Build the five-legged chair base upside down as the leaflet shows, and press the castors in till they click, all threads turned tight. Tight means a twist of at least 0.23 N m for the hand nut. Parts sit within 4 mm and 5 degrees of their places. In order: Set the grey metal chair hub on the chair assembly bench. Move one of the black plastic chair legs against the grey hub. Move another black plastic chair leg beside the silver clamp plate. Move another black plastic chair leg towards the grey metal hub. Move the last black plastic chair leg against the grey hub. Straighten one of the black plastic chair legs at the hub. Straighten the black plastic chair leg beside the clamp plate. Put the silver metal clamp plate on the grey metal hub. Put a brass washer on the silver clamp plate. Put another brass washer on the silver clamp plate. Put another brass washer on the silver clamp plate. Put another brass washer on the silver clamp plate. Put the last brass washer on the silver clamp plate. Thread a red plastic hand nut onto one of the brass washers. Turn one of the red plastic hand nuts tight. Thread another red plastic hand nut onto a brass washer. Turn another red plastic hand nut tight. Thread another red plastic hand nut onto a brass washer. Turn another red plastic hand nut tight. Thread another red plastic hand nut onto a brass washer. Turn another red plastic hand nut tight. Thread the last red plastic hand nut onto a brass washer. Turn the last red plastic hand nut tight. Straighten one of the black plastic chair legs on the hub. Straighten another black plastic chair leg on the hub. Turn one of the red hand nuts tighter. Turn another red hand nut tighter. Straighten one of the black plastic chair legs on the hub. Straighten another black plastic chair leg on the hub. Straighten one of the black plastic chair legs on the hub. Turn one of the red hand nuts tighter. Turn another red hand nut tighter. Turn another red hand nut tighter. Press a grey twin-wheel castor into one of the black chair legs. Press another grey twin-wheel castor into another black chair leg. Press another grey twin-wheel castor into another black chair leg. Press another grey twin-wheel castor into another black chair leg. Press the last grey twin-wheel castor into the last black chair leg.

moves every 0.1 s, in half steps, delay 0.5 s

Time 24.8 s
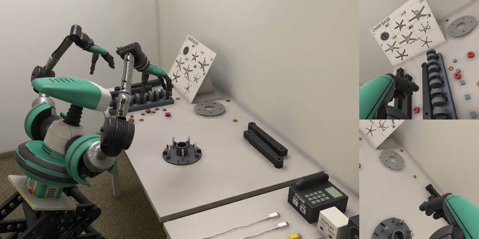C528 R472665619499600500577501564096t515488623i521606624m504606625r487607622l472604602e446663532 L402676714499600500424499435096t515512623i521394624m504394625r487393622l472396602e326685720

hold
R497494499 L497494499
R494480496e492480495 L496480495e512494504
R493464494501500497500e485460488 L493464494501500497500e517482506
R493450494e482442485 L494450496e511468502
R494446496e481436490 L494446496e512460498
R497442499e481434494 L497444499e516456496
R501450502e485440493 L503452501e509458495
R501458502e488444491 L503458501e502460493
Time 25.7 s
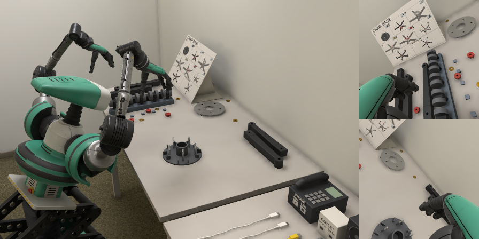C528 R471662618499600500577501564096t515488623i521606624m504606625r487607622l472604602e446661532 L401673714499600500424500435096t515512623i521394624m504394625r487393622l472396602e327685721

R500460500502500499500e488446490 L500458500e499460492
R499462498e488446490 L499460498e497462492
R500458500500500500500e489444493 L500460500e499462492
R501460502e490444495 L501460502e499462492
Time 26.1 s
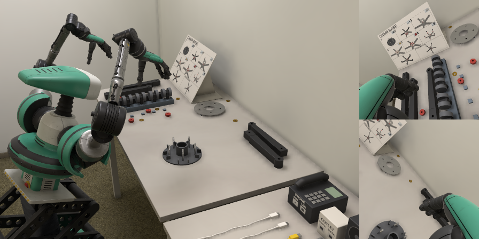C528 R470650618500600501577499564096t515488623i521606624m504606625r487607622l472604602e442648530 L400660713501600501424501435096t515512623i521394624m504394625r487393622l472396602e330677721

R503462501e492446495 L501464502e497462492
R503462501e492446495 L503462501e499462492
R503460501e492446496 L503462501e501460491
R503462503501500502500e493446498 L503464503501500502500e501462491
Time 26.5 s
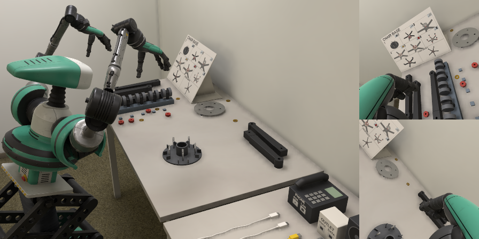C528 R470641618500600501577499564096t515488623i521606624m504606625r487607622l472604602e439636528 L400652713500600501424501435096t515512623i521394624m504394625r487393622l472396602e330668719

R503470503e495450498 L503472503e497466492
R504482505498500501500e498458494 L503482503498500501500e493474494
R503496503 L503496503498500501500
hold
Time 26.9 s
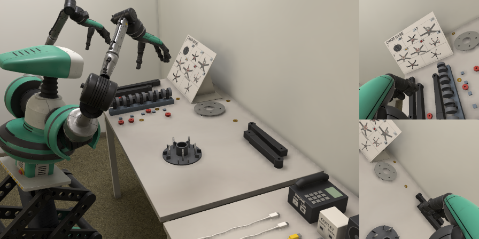C528 R471633618500600501577499564096t515488623i521606624m504606625r487607622l472604602e437624527 L401643713500600501424501435096t515512623i521394624m504394625r487393622l472396602e330660717

R503502501
hold
hold
hold
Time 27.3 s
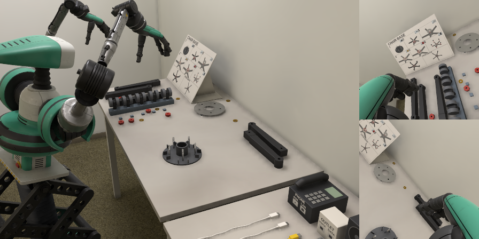C528 R471627619499600500577501564096t515488623i521606624m504606625r487607622l472604602e436614527 L401638714499600500424500435096t515512623i521394624m504394625r487393622l472396602e329653716

Rr500499500
Ri501500500m501500500r500480501l501492504 L500498500
Ri502500500m502500500r501448487l503463506
Ri502500500r502438457l507439486
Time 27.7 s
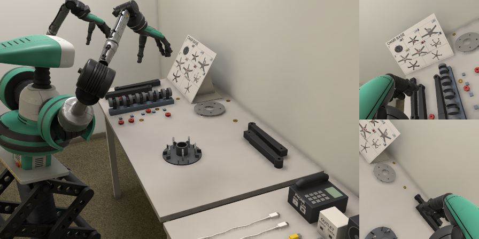C528 R472628619499600500577501564096t515488623i521606624m504606625r487607622l472604602e436613527 L402639714499600500424499435096t515512623i521394624m504394625r487393622l472396602e329653716

Rr502461448l506448460
Rr502488463l504476456
Rr501499488l500497472
Rr500500498l500500492
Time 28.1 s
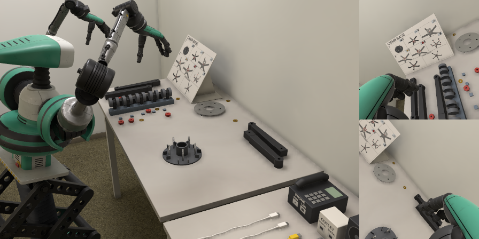C528 R472628619499600500577501564096t515488623i521606624m504606625r487601622l472602603e436613527 L402639714499600500424499435096t515512623i521394624m504394625r487393622l472396602e329653716

R502502499500498500500r500500498l501500498 L496502501
R508522497500490500500r500501497l500500498 L481518505500502500500e462504501
R513546495500482500500r500500498l500500498 L460536513500504500500e424510496
R521570492500472500500r500500499l500500499 L439556520502506499500e392524491
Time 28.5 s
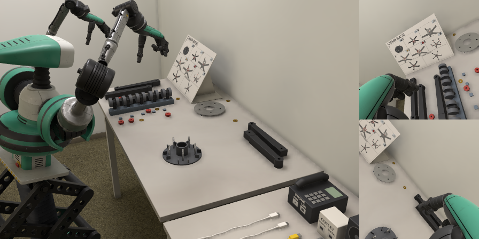C528 R472628619499600500577501564096t515488623i523606624m506606625r490540570l479538566e436613527 L402639714499600500424499435096t515512623i521394624m504394625r487393622l472396602e329653716

R526584490500464500500r500500499 L426568525501510497500e376536482
R530594489500462500500l500501500 L420576527499510498500
R533596490500462500500 L419576528500510500500
R533598490500462500500 L419578528500510500500
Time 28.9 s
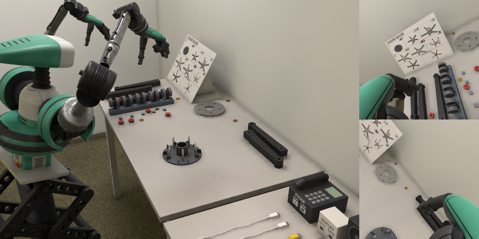C528 R473631619499600500574501568096t515488623i523606624m506606625r490540567l479539560e437615526 L399641715499600500423499436096t515512623i521394624m504394625r487393622l472396602e326653716

R533598490502460499500 L419578528500510500500
R531596491500460500500 L419576528500510500500
R531596491500462500500 L419576528500510500500
R533598490500462500500 L417578530500508500500
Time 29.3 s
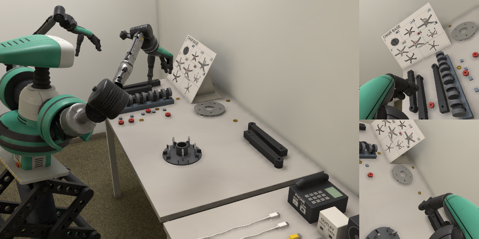C528 R479650617499600499554501584096t515488623i523606624m506606625r490540566l479539560e445627520 L384656720500600501419500441096t515512623i521394624m504394625r487393622l472396602e302660712

R533598490500460500500 L417580528500508500500
R533598490500460500500 L420576527500510500500
R531596493500462500500 L424572526501510502500
R531594493502462499500 L439558520501506502500
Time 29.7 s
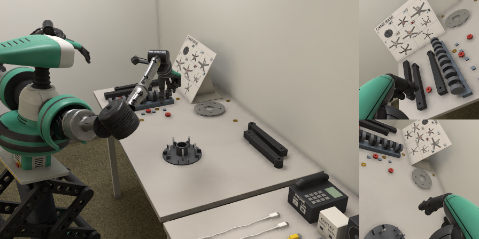C528 R486671615499600499528501596096t515488623i523606624m506606625r490540566l478539560e452641515 L367673726500600501414500448096t515512623i521394624m504394625r487393622l472396602e277664696

R530588493502464499500 L456542514500504500500e487512471
R523570494500472500500 L477522508
R516548496500480500500
R508524497
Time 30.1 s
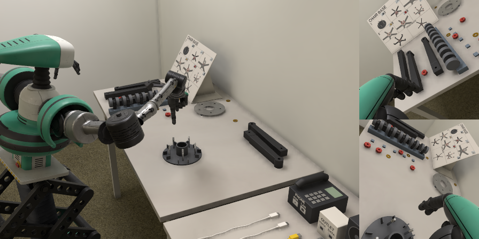C528 R492692613499600499499501600096t515488623i523606624m506606625r490540566l478539560e456650516 L351690731500600500411500454096t515512623i521394624m504394625r487393622l472396602e264665678

R504508499
R500500500499500498500
R500498500
R499500503t500503501i500494501m500497500
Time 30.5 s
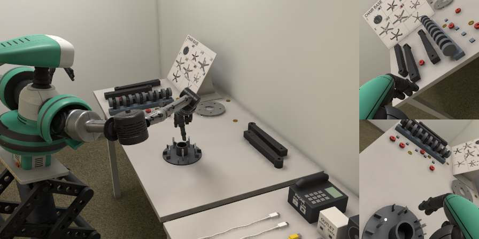C528 R498709612499600499476500597096t515488623i523606624m506606625r490540566l478539560e460651520 L343697734501600500410501457096t515512623i521394624m504394625r487393622l472396602e260667670

R499512513t500508501i500489501m500492500
R498526524t500512501i500486501m500488500
R498534530t500512500i501489500m500488500
R499534532t500510500i501496500m500489500 L500500500
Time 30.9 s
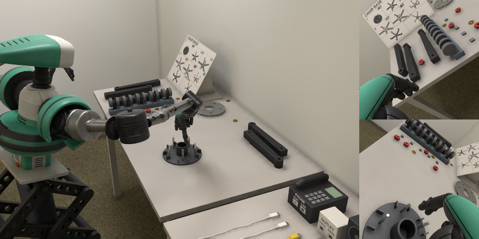C528 R499711611500600499474500596096t515488623i523606624m506606625r490540566l478539560e461651522 L343697734500600500410500457096t515512623i521394624m504394625r487393622l472396602e260667670

R498532530t500505500i500497500m500495500
R497532527t500505500m500499500
R499530520502498499500t500510500i499495500m500497500r500500498l501500498
R500526511t500502500i500500499m500499500r499500500l501500500
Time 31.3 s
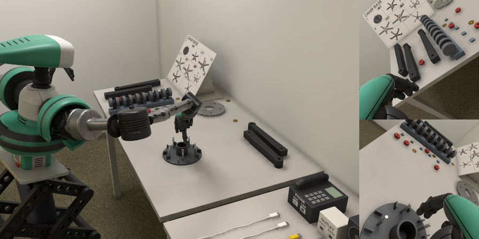C528 R499714615500600499474501597081t515498624i523592626m506596625r490540566l478539560e462650524 L343697734500600500410500457096t515512623i521394624m504394625r487393622l472396602e260667671

R500522504t500498500i500501500r500500501
R498520501r500500501l500500501
R500520500
R500524500
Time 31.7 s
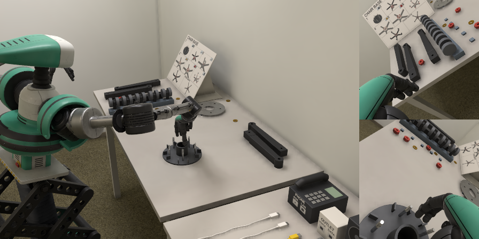C528 R498721620500600499474501597068t515506624i524588626m506589625r490540566l478539560e465649531 L343697734500600500410500457096t515512623i521394624m504394625r487393622l472396602e260667671

R500526500t500499500
R499524498
R500514500
hold
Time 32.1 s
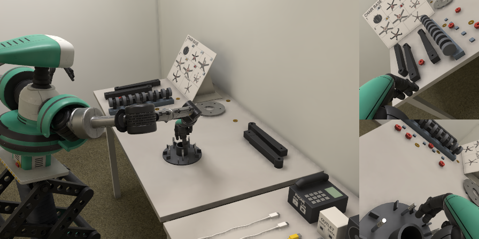C528 R498726622500600499473501596065t515508624i523588625m506588625r490540566l479539560e466651533 L343697734500600500410500457096t515512623i521394624m504394625r487393622l472396602e260667670

hold
hold
Rt500505500i500496500m501495500
hold
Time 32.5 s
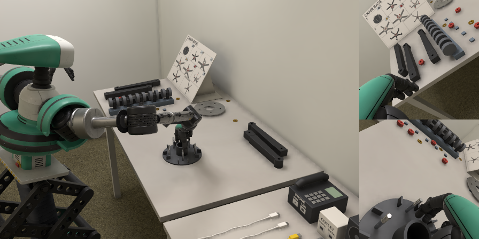C528 R498731622500600500473501596066t515507624i523588626m506588625r490540566l479539560e467652534 L343697734500600500410500457096t515512623i521394624m504394625r487393622l472396602e260667670

Rt500505500i500496500m500495500
Rt500504500i500496500m500495500
Rt500504500i500495500m500495500
Rt500504500i500495500m500495500
Rt500504500i500495500m500495500
Rt500499500i500495500m500495500
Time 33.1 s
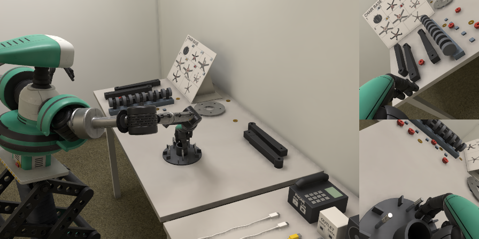C528 R498732622500600500473500596060t515510624i523585626m507584625r490540566l479539560e467652534 L343697734500600500410500457096t515512623i521394624m504394625r487393622l472396602e260667670

Ri500495500m500500499
Rt500510499i500496499m500495499r500500499l500500499
Rt501522496i499491498m500490497r500500497l500500497
Rt502530493i499486497m499486496l501500497
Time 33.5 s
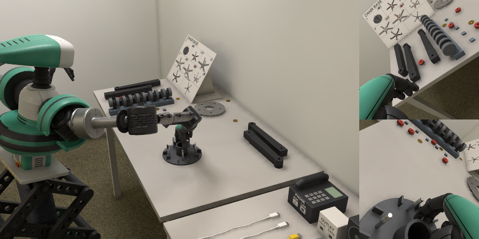C528 R498732622500600500473500596050t515514624i523579626m506578625r490540566l479539560e467652534 L343697734500600500410500457096t515512623i521394624m504394625r487393622l472396602e260667670

Rr500500497
Rt502529493i498484497m499484496r500500497l501501497
hold
Rr500500497l500500498
R499490498i499485497r500500497l500500498
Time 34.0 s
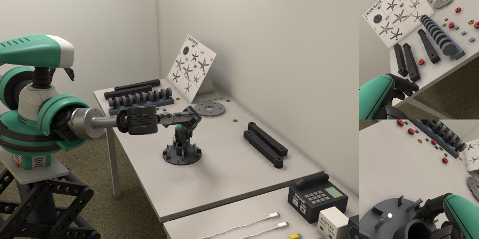C528 R498732622500600499473501596045t515516624i524576625m507576625r490540565l479539559e467652534 L343697734500600500410500457096t515512623i521394624m504394625r487393622l472396602e260667671

R501476497
R502458499m500485495r500501498l500501498
R501440502
R497436503
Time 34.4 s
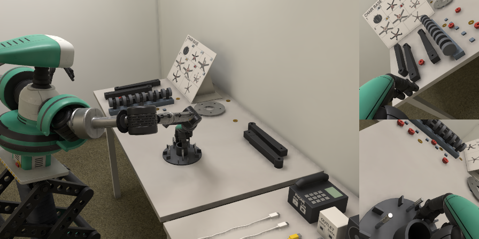C528 R498732622500600500473500596044t515516624i523575625m506575625r490540561l479540555e467653534 L343697734500600500410500457096t515512623i521394624m504394625r487393622l472396602e260667670

R496438501r500501499l500501499
R498454501
hold
Rr499501499
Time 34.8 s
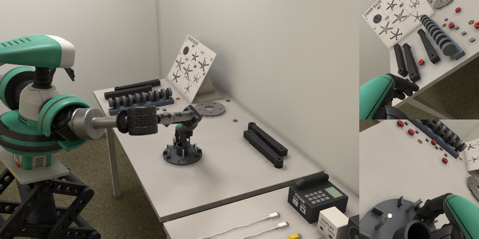C528 R498731621500600499473501596044t515516624i524575625m506575626r490540558l479540553e467652533 L344697734500600500410500457096t515512623i521394624m504394625r487393622l472396602e260667671

R498490501
hold
hold
hold
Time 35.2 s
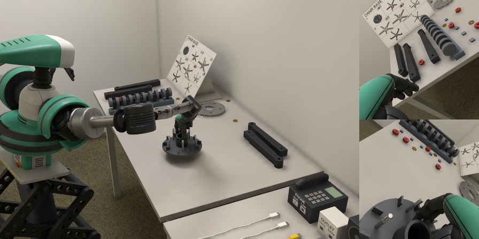C528 R498720622500600500473500596044t515516624i524575625m506575626r490542557l478542551e465649531 L343697734500600500410500457096t515512623i521394624m504394625r487393622l472396602e260667670

R496486500
hold
R496486500
hold
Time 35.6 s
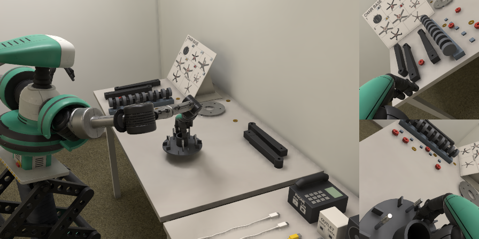C528 R499720622500600500473500596044t515516624i524575625m506575626r490542556l478542551e465649531 L344697734500600500410500457096t515512623i521394624m504394625r487393622l472396602e260667670

hold
R504492500500514500500
R513494501500530500500
R520498501500544500500
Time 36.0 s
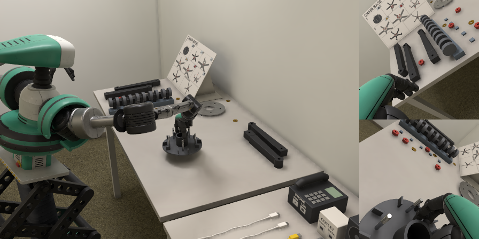C528 R498719622500600500473500596044t515516624i524575625m506575626r490542556l478542551e465649531 L343697734500600500410500457096t515512623i521394624m504394625r487393622l472396602e260667670

R524498502500552500500
R526500501502556499500
R524498502502552499500e490460514
R518498502500542500500
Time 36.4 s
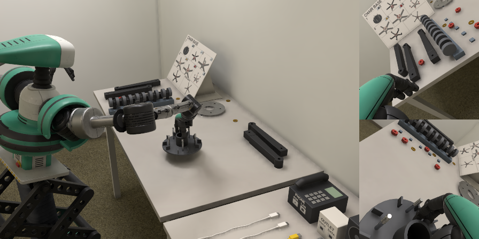C528 R499720622500600499477500597044t515516624i524575625m506575626r490542556l478542551e465649531 L343697734500600500410500457096t515512623i521394624m504394625r487393622l472396602e260667670

R511494502500530500500
R504490500499516498500
hold
hold
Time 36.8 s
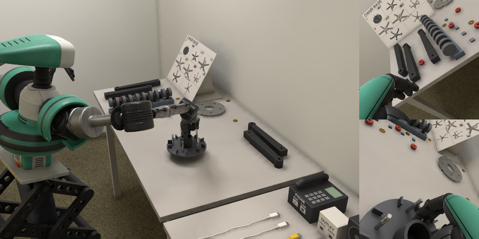C528 R504722622499600500512501599044t515516624i524575625m506575626r490542556l478542551e463646530 L343697734500600500410500457096t515512623i521394624m504394625r487393622l472396602e260667670

hold
R498512501
R496534501
R496538500
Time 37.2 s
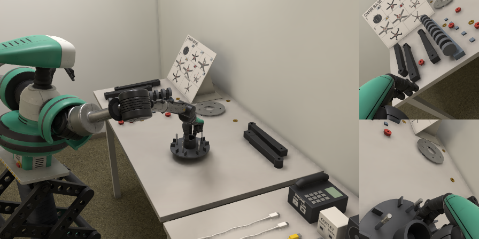C528 R508723622499600500535500594044t515516625i524575625m506575626r490542556l478542551e462639534 L343697734500600500410500457096t515512623i521394624m504394625r487393622l472396602e261667671

R498520501502500499500
R497502499
R497494499
hold
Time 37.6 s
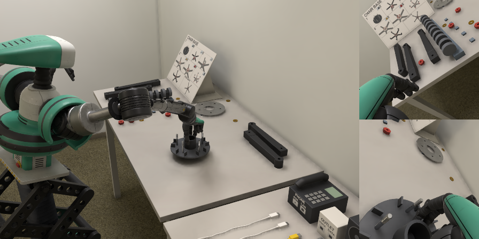C528 R508724622500600500535500594044t515516624i524575625m506575626r490542556l478542551e462639534 L343697734500600500410500457096t515512623i521394624m504394625r487393622l472396602e261667671

R497494499
R497502499t501523495i498489498m500488496
Rt500508499i499496499m500496499
Rt500499500i500501500m500501500
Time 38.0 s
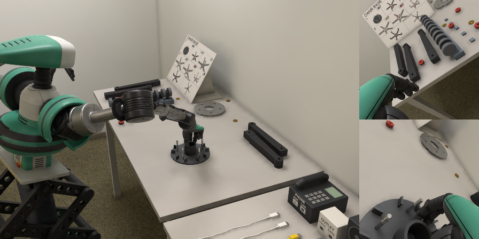C528 R508731622500600500535500594044t515516625i524574625m506575626r490542556l478542551e464641536 L343697734500600500410500457096t515512623i521394624m504394625r487393622l472396602e261667671

Ri500501500m500501500
Rt500499500i500502500m500502500
Rt500498500i500502500m500502500
Rt500495500i500505500m500505500r500499501l500499501
Rt500492500i500510500m500510500r500497503l500500503
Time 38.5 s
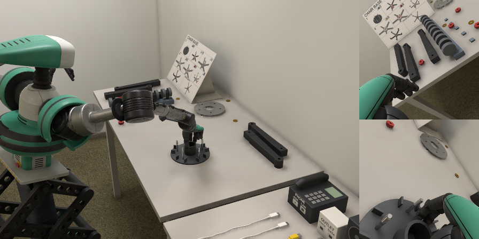C528 R507732622500600500535500594045t515515624i524575625m506575626r490542556l478542551e464642536 L343697734500600500410500457096t515512623i521394624m504394625r487393622l472396602e261667671

Rr500499506l501498505
Rt500497500r500499505l500499503
Rl501498503
Rr500500502l501499503
Rr500500502
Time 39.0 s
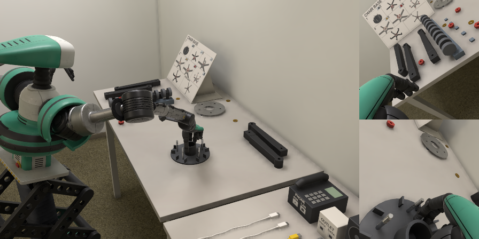C528 R507732622500600500535500594055t515510625i524580626m506580626r490541557l478541552e464642536 L343697734500600500410500457096t515512623i521394624m504394625r487393622l472396602e261667671

Rr500500502
Rr500500502l500500501
Rl500500501
R500496500
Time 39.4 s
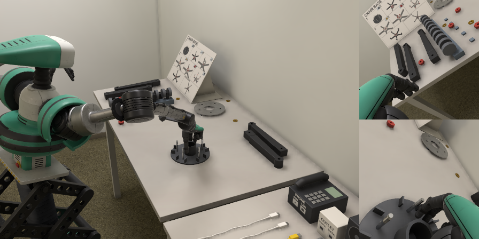C528 R507732622500600500535500594067t515506625i524587625m506587626r490540562l478540556e464642536 L343697734500600500410500457096t515512623i521394624m504394625r487393622l472396602e261667671

R500482500
R499464498
R496446489
R492436479e477480466
R488430468e471482455
R488432462e468492448
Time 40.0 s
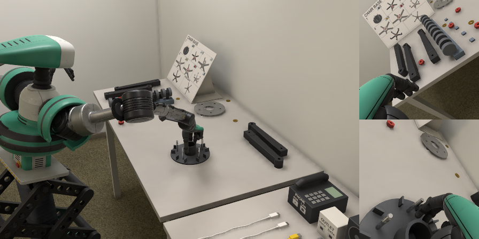C528 R507731622500600500535500594067t515506625i524587625m506587626r490540566l479539559e464642536 L343697734500600500410500457096t515512623i521394624m504394625r487393622l472396602e261667671

R487446464e471496457
R491462476e479496472
R495480487e490500484
Re499502496
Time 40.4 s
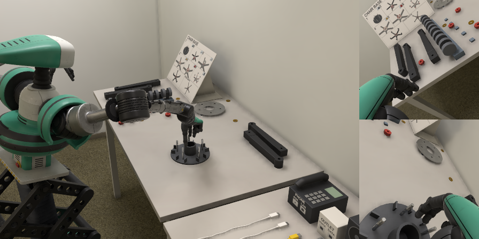C528 R506722620500600500535500594067t515506625i524587625m506588626r490540566l479539559e461639531 L343697734500600500410500457096t515512623i521394624m504394625r487393622l472396602e261667671

hold
hold
R500498500
hold
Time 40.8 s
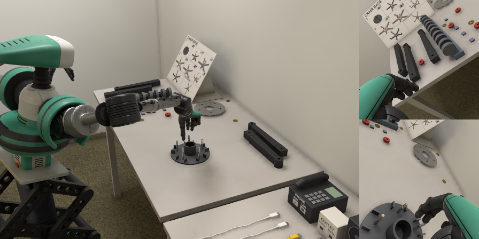C528 R504710613500600501535499594067t515506625i524587625m506588626r490540566l479539559e455637522 L343697734500600500410500457096t515512623i521394624m504394625r487393622l472396602e260667671

Lt517491502i501493497m500497500
Lt548461497i502480490m500484497r499493498l499498499
Lt558431479i504471482m500471491r498479491l496494496
Lt535413459i505470476m500463482r497474486l492488490
Lt497423456m500472481r496474481l491486488
Lt481453472l492487487
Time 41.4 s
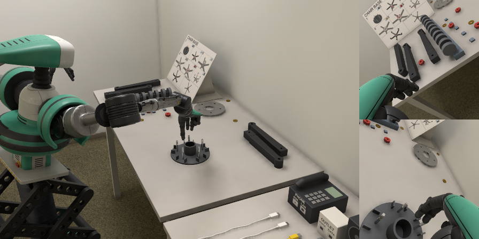C528 R504709613499600500535500594067t515506625i524587625m506588626r490540566l479539559e455637521 L343697734500600500410500457096t516512623i521394624m504394625r487393622l472396602e260667671

Lt483482490i500497496m501494494r499494495l496495495
Lt493498501i497507507m500505505r500501501l498498497
Lt495512509i491537523m499542522r501523516l500508507
Lt488526512i492569525m500589509r504574513l506542517
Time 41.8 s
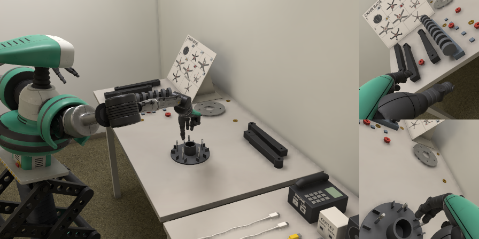C528 R504709613499600500535500594067t515506625i524587625m506588626r490540566l479539559e455637521 L343697734500600500410500457066t579445604i525366607m504363616r485373613l468390599e260667671

Lt477538507i496577513m502593469r506594477l514574498
Lt469541495i499550501m503559453r506568449l515568465
Li499521497r502524455l504536459
Lt486517495i500505499r501503481l505507476
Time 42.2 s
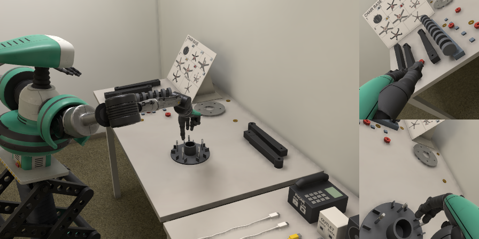C528 R504709613499600500535500594067t515506625i524587625m506588626r490540566l479539559e455637521 L343697734500600500410500457027t560401578i524366607m504353608r483361603l461380589e260667671

Lt495504497i501506498m500501494r500500494l503500493
R500498496 Lt498502499m500500495l501499496
R495494476499502498500 Lt498502499r500500499
R490488450499506498500e468502459 Li500502500
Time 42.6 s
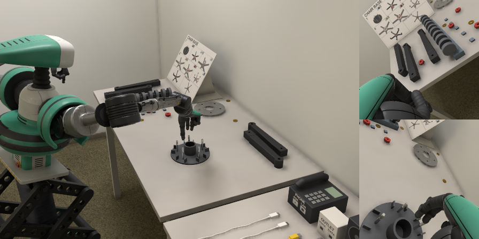C528 R504709613499600500535500594067t515506625i524587625m506588626r490540566l479539559e455637521 L343697734500600500410500457000t531444585i517446626m506455583r490459577l473461576e260667671

R483480425500510500500e446492445
R481478407498512501500e430480443 Li500501500
R480476399498514501500e418474445 Li500499500
R479476397498514501500e412472451
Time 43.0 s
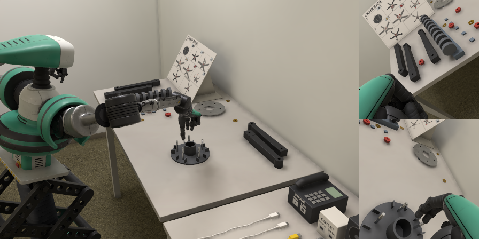C528 R504709612499600500535500594067t515506625i524587625m506588626r490540566l479539559e455638521 L343697734500600500410500457000t523454581i517452624m506457575r490460566l477461561e260667671

R478476395498512501500e408476459
R480476394496512500500
R480478399496514501500
R482478404496514501500e419504470
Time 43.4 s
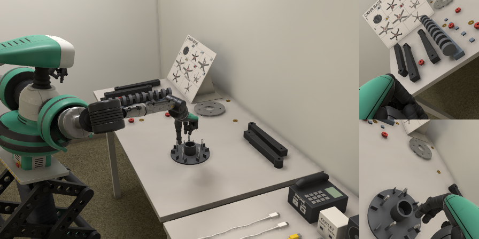C528 R500706596500600501542499591067t515506625i524587625m506588626r490540566l479539559e444636510 L343697734500600500410500457000t521456580i517453624m506457574r490460566l477461560e261667671

R486480422498510501500e437520472
R489486442498506501500e458524477
R495494468e479516489
R500496489498502501500
